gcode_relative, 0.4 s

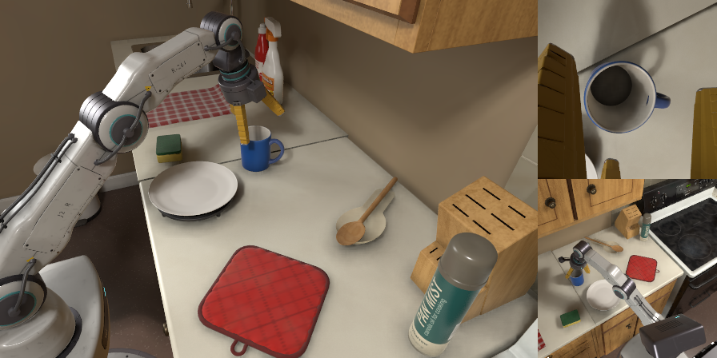R 598 215 123, 31 12 -94, 94 -18 29, 101. Camera 329 -511 536, 31 74 -60, 92 -38 1

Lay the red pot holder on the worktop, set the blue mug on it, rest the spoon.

G91 G1 X4.6 Y1.9 Z-42.2 A-0.9 B3.1 C-0.2 S100.8
